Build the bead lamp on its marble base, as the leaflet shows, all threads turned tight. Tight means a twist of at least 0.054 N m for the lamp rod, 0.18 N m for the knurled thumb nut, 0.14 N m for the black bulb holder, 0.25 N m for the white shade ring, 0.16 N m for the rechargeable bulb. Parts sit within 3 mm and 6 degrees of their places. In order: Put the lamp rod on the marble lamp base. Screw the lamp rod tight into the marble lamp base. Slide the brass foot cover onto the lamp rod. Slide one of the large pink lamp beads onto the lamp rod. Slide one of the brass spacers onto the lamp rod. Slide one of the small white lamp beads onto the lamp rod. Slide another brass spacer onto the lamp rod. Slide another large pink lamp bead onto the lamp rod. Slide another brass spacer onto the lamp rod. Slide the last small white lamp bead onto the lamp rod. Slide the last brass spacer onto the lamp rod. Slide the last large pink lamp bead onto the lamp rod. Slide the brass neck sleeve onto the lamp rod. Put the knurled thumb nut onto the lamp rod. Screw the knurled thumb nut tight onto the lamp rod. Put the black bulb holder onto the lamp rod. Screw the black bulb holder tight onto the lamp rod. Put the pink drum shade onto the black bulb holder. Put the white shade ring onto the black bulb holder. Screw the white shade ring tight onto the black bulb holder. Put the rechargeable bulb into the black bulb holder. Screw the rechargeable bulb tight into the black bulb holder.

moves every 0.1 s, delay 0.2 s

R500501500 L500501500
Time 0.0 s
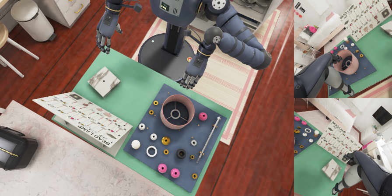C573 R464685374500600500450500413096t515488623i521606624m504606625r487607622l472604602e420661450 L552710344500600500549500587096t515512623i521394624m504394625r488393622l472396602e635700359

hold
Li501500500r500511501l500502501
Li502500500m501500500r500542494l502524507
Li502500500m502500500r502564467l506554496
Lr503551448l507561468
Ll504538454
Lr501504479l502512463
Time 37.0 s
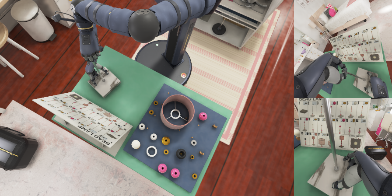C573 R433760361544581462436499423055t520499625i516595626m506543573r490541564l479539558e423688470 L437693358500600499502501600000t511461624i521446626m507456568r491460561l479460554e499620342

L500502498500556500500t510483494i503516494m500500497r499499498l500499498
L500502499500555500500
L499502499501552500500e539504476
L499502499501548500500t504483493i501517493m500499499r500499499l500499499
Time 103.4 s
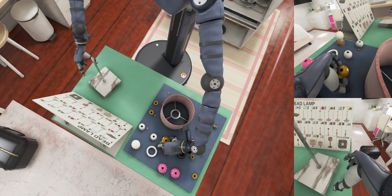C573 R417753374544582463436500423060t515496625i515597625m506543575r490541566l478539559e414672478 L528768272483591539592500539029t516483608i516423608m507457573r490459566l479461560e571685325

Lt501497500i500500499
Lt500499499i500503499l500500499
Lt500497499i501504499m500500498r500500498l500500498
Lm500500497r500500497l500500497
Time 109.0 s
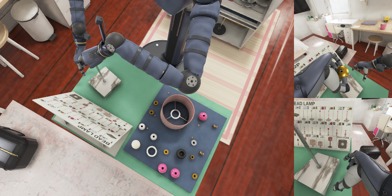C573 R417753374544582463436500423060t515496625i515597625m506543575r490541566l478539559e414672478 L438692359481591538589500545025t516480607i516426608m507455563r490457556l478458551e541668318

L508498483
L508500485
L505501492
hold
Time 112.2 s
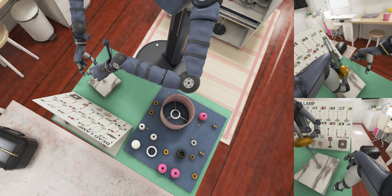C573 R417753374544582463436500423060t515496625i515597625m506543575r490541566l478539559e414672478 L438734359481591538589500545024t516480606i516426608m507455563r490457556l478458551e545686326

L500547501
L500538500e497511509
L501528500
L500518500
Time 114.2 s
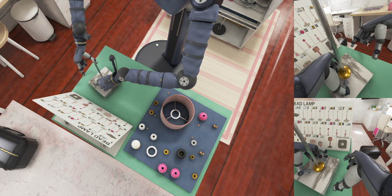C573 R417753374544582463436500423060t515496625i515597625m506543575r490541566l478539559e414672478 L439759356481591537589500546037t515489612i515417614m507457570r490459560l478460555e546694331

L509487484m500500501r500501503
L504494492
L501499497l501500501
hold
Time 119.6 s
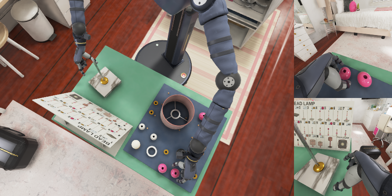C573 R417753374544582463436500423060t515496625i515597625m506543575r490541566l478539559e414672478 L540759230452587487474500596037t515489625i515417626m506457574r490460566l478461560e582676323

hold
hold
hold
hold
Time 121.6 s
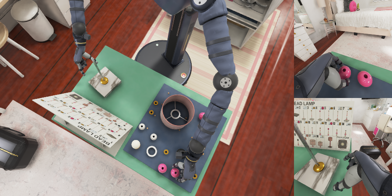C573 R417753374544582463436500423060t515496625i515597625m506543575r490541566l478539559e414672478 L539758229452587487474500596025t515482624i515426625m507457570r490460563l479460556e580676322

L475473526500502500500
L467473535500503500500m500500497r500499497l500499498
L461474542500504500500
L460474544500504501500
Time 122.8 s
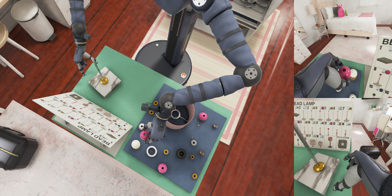C573 R417753374544582463436500423060t515496625i515597625m506543575r490541566l478539559e414672478 L498723276451587493486500599026t515482624i515427625m507455563r490457556l478458551e595661323

L467474548501504500500
L468474549500504500500
L469474550500504500500e468516495
L470474550500504500500e463515495
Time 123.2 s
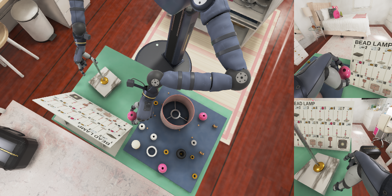C573 R417753374544582463436500423060t515496625i515597625m506543575r490541566l478539559e414672478 L484711297450587495491500600026t515482624i515427625m507455563r490457556l478458551e588667321

L471474551500504500500e457516496
L472474552501504500500e451516498
L473474552501504500500e445513501
L474474552500504500500e440510504
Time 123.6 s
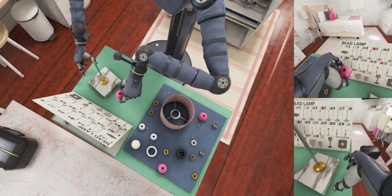C573 R417753374544582463436500423060t515496625i515597625m506543575r490541566l478539559e414672478 L471700319450587498497501600026t515482624i515427625m507455563r490457556l478458551e572675320

L475475550500503500500e439506507
L477477546500503500500e442497507
L478479542500503500500e448471499
L479483538500503500500e455451493
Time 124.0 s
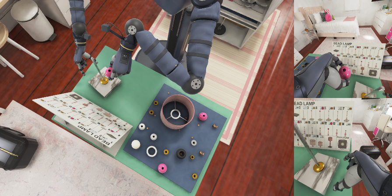C573 R417753374544582463436500423060t515496625i515597625m506543575r490541566l478539559e414672478 L460688340450586501502500600026t515482624i515427625m507455563r490457556l478458551e548679321

L479487532e461452496
L480497520e472467501
L481505508501501499500e484480502
L488506501e494486499
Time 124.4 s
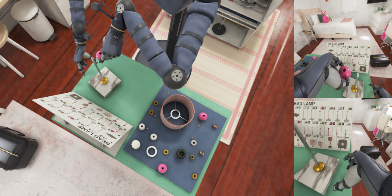C573 R417753374544582463436500423060t515496625i515597625m506543575r490541566l478539559e414672478 L451682356450586502505501600026t515482624i515427625m507455563r490457556l478458551e528664321

Le498490499
hold
hold
hold
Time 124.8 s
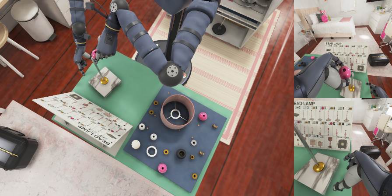C573 R417753374544582463436500423060t515496625i515597625m506543575r490541566l478539559e414672478 L447683356450587503505500600026t515482624i515427625m507455563r490457556l478458551e523658322

hold
L491502500
L482502501
L479504502
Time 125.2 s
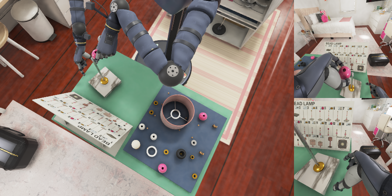C573 R417753374544582463436500423060t515496625i515597625m506543575r490541566l478539559e414672478 L446683357450587503505500600026t515482624i515427625m507455563r490457556l478458551e522658322

L483506502
L491509501e495499502
L498511500
L501515499
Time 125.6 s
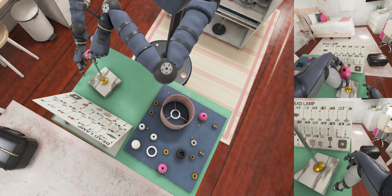C573 R417753374544582463436500423060t515496625i515597625m506543575r490541566l478539559e414672478 L439685357451587503505500600026t515482624i515427625m507455563r490457556l478458551e518659324

L501521499
L500532500
L500543501e505517502
L500549500e506519503
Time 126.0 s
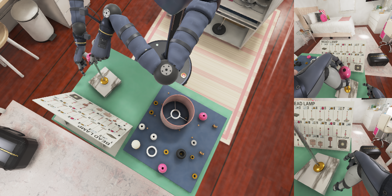C573 R417753374544582463436500423060t515496625i515597625m506543575r490541566l478539559e414672478 L439692357450587503505500600026t515482624i515427625m507455563r490457556l478458551e519661324

L500551500e506520504
L500552500t503486498e506522506
L500552500e505522507
L500553500e505521507
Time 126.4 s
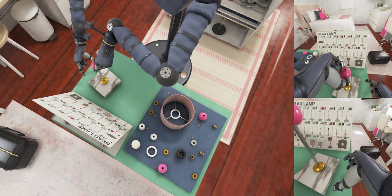C573 R417753374544582463436500423060t515496625i515597625m506543575r490541566l478539559e414672478 L439716357450587503505500600026t515482624i515427625m507455563r490457556l478458551e522672327

L500553500e504521509
L500550500e503520510
L500547500e502518510
L500538500e501514508
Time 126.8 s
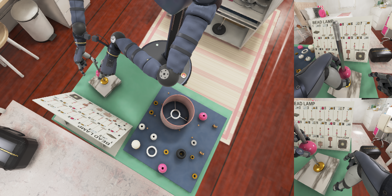C573 R417753374544582463436500423060t515496625i515597625m506543575r490541566l478539559e414672478 L439736357450587503505500600026t516481624i515427625m507455563r490457556l478458551e523680330

L500527500e500509506
L500518500t501487498
L500513501
L500507500
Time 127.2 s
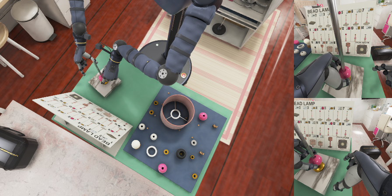C573 R417753374544582463436500423060t515496625i515597625m506543575r490541566l478539559e414672478 L439750357450587503505500600026t516481624i515427625m507455563r490457556l478458551e524686333

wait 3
Lt500493499i501507499
Lt501500500i500501500
Lt500501500i500498500
L500501500500499500500t500503500i500497500
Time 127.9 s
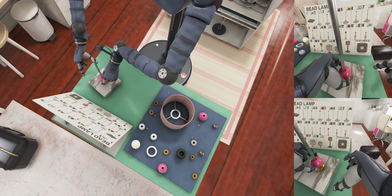C573 R417753374544582463436500423060t515496625i515597625m506543575r490541566l478539559e414672478 L439752357450587503505500600026t515482624i515426625m507455563r490457556l478458551e524688335

Lt500503500i500496500
L501500500t500507500i500492500m500501503r500501502l500501501
L508494500m500501507r500504503l501503503
L517488499t500504500m500502507r500501505l501502505
L525483499t500501500m500501507r500501503
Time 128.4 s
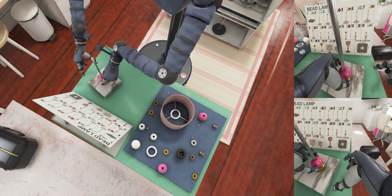C573 R417753374544582463436500423060t515496625i515597625m506543575r490541566l478539559e414672478 L439752357450587502505500600035t515488624i514419626m507456564r490458557l478459552e525687334

L529480498m500500505r500499505l500500502e519489484
L525482499l500500502e516488486
L518488499e512491490
L509495500r500500502l500500502
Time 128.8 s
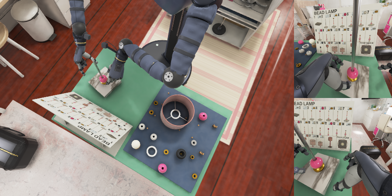C573 R417753374544582463436500423060t515496625i515597625m506543575r490541566l478539559e414672478 L448745356450587502505500600038t515490624i514417626m507457572r490459561l479461556e531685329

L503499500
Ll500500502
Lr500501501
Ll501500501
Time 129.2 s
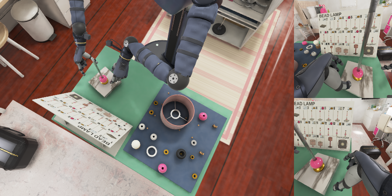C573 R417753374544582463436500423060t515496625i515597625m506543575r490541566l478539559e414672478 L453741356450587502505500600039t515490624i514417626m507456574r490459565l478461558e534683327

Lt499502500i500497500
Lt499509501i500489501
Lt500517500i501483499
Lt500519499i501483498
Li501489498
Lt500506498
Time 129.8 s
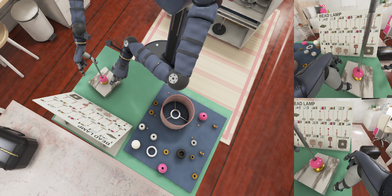C573 R417753374544582463436500423060t515496625i515597625m506543575r490541566l478539559e414672478 L453741356450587502505500600053t515499625i515406626m507456574r490460566l479461559e534683327

hold
hold
hold
hold
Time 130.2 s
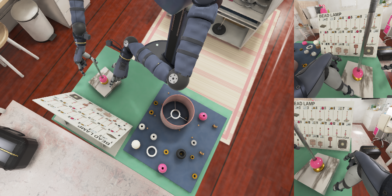C573 R417753374544582463436500423060t515496625i515597625m506543575r490541566l478539559e414672478 L453741356450587502505500600070t515511623i515396624m507456574r490460566l479461559e534683327

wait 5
L505502495500507500500t500492502i499503501
L510503489500516500500t500484501i499512501
L517504482499525500500t500483497i500512501e541474477
L522505479499532500500t500488494i500511497e551466476
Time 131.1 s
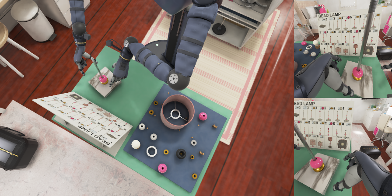C573 R417753375544582463436500423060t515496625i515597625m506543575r490541566l478539559e414672478 L454741356451587504508500600069t515511623i515397625m507456574r490460566l479461559e536682326

L525506477499537499500t500489487i500509489e556463480
L525506476500539499500t501490486i501512482e552462486
L525506475500539499500t501488489i501510486e541461490
L525506475500539499500t501495494i502509492
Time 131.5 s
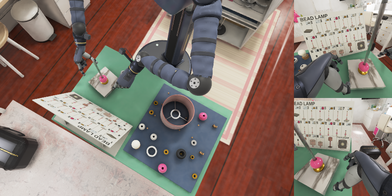C573 R417753374544582463436500423060t515496625i515597625m506543575r490541566l478539559e414672478 L462743348458587523550501587041t515491618i515414622m507456574r490460566l479461559e555670317

L524506476499540500500t500498498i500503498
L523505476499540500500t500499499
L523505475499539500500t500497499i500502499e475466495
Re499496499 L523505474499539500500t500498500i500502500e480485498
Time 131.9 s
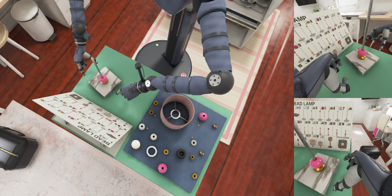C573 R417753374544582463436500423060t515496625i515597625m506543575r490541566l478539559e414672478 L473745339478588542589501545025t516481607i517426608m507456574r490460566l479461559e566655313

L524506476499539499500t500499500i500502500e486505500
L525506477499539499500e488516501
L526508478499539499500t500499500i500502500e486523502
L524507478499539500500t501500500i500499500e482522504
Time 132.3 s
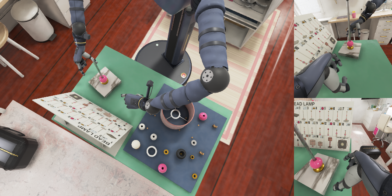C573 R417752374544582463436500423060t515496625i515597625m506543575r490541566l478539559e414671478 L484747329503589545599502489023t516479606i517427607m507456574r490460566l479461559e558649312

L523507480499539500500i500499500e475518505
L523507480499539500500e468513506
L523506480499540500500
L523506481499539500500
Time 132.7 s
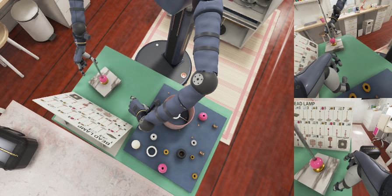C573 R417753374544582463436500423060t515496625i515597625m506543575r490541566l478539559e414671478 L496750319527590535577501437022t517479606i517427607m507456574r490460566l479461559e551658314

L522506483499536501500e480509506
L519508485499531501500e485508505
L512514490499520500500e487510506
L505518496500510500500
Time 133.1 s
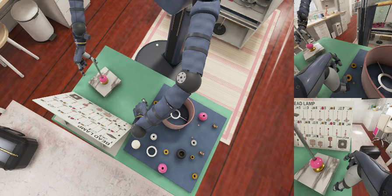C573 R417753374544582463436500423060t515496625i515597625m506543575r490541566l478539559e414671478 L507752310540590514532501405023t517479606i517427607m507456574r490460566l479461559e539663317

L500514499500503500500
L499506500
hold
hold
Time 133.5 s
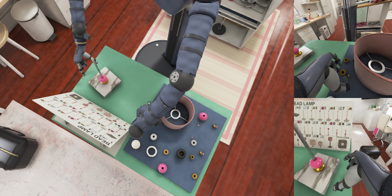C573 R417753374544582463436500423060t515496625i515597625m506543575r490541566l478539559e414672478 L510757307542591506514501401023t517479606i517427607m507456574r490460566l479461559e535668320

L499511504
L498522507
L497525508
L498522505
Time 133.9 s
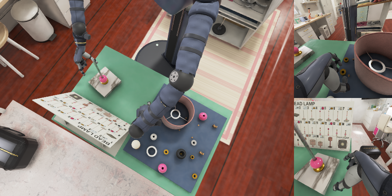C573 R417753374544582463436500423060t515496625i515597625m506543575r490541566l478539559e414671478 L510759307542591506514500401023t517479606i517427607m507456574r490460566l479461559e534669320

L499516502
L500510501
L499505500
L499503500
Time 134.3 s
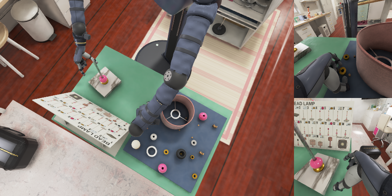C573 R417753374544582463436500423060t515496625i515597625m506543575r490541566l478539559e414671478 L509768310542591506514500401023t517479606i517427607m507456574r490460566l479461559e530677325

hold
hold
Lt500495500i500505500
L500501499
hold
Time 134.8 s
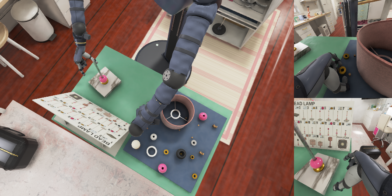C573 R417753374544582463436500423060t515496625i515597625m506543575r490541566l478539559e414671478 L509769310542591506514500401023t517479606i517427607m507456574r490460566l479461559e529678326

Lt500498500i500505500
hold
Lt500498500i500505500
Lt500497500i500505500
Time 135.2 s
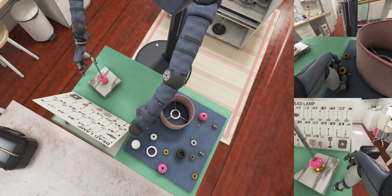C573 R417753374544582463436500423060t515496625i515597625m506543575r490541566l478539559e414671478 L509768310542591506514500401015t517474606i517432607m507456574r490460566l479461559e529678326

Lt500498500i500500501
Lt500499499i500502499
L500500499t501497498i501504497m500500497r500500497l500500498
L500490499t500495497i501507496
L498478500t500495498i501506497m500500497r500500497l501500497
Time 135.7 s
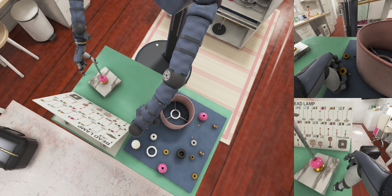C573 R417753374544582463436500423060t515496625i515597625m506543575r490541566l478539559e414671478 L509768310542591506514500401012t517473606i518436608m507456574r490460566l479461559e529678326

L491468504500495500500t500494498i501508497m500500497r500500497l501499497
L481463509500489500500m500500497r500500497
L470460515500483500500m500500497r500500497l500500498
L463460518500479500500m500500497r500500497l500500498
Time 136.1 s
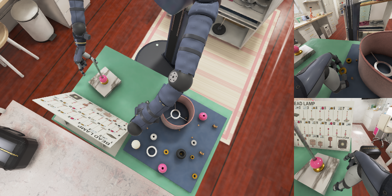C573 R417753374544582463436500423060t515496625i515597625m506543575r490541566l478539559e414671478 L507758311541591508519500402011t518472607i518436608m507456569r490460562l479460556e534670320

L460460520501478500500
L460460520501477500500m500500497r500499498l500499498
L460460520500477500500e508473494
L460460520500477500500e506473495
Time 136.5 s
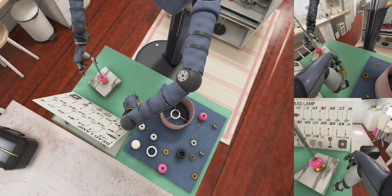C573 R417753374544582463436500423060t515496625i515597625m506543575r490541566l478539559e414671478 L491740319537591520547500412011t518472607i518436608m507456566r490460559l479460553e539658316

L460460520500477500500m500499498r499499499l500499499
L461461520500477500500
L460460520501477501500
L461460521501477501500r500499499l500499499
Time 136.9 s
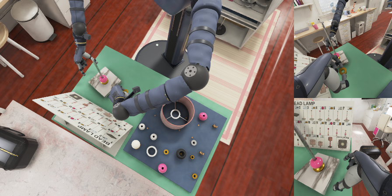C573 R417753374544582463436500423060t515496625i515597625m506543575r490541566l478539559e414672478 L473723328529591531574499432011t518472607i518436608m507456563r490459557l478459552e542647314

L461460521500477500500
L461461521500478500500
L460461521500478500500
L462462520500478500500
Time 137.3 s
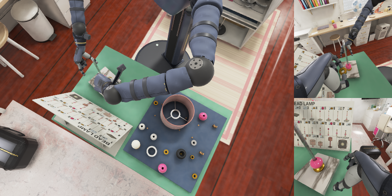C573 R417753374544582463436500423060t515496625i515597625m506543575r490541566l478539559e414672478 L456705338517591539592500460011t518472607i518436608m507455563r490458556l478458551e542637314

L468468520500481501500
L475477520500485501500
L486492520500491500500
L495504518500496500500
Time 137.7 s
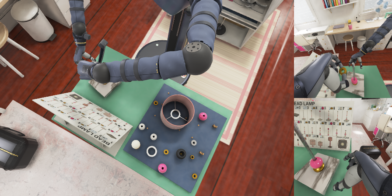C573 R417753374544582463436500423060t515496625i515597625m506543575r490541566l478539559e414672478 L440690346505591542599500489011t518472607i518436608m507455563r490458556l478458551e537623317

L500507511
hold
hold
hold
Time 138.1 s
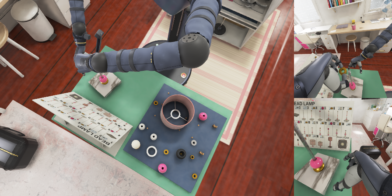C573 R417753374544582463436500423060t515496625i515597625m506543575r490541566l478539559e414672478 L438690353502591542600500495011t518472607i518436608m507455563r490458556l478458551e533618320

hold
L501502509
L501504517
L501507516
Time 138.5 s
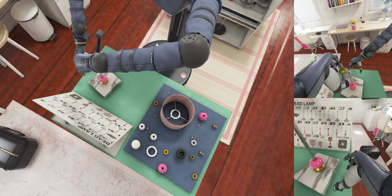C573 R417753374544582463436500423060t515496625i515597625m506543575r490541566l478539559e414672478 L438690353502591542600500495011t518472607i518436608m507455563r490458556l478458551e533618320

L500510508
L501515503
L500518500
L500528500
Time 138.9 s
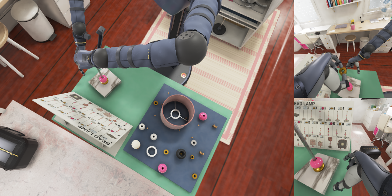C573 R417753375544582463436500423060t515496625i515597625m506543575r490541566l478539559e414672478 L438694358502591542600500495011t518472607i518436608m507455563r490458556l478458551e531617321

L500539500t499494497r500499499
L500549500
L500554500
L500556500
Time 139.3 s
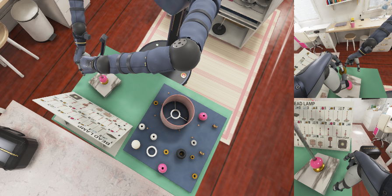C573 R417753374544582463436500423060t515496625i515597625m506543575r490541566l478539559e414672478 L438707358502591542600500494011t518472607i518436608m507455563r490457556l478458551e529623320

L500556500
L500555500
L501552500
L500542500
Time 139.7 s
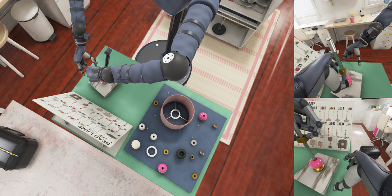C573 R417753374544582463436500423060t515496625i515597625m506543575r490541566l478539559e414672478 L438730358503591542600500494011t517472607i518436608m507455563r490457555l478458551e524640320

L500531500
L500521500
L500514500
L500508500
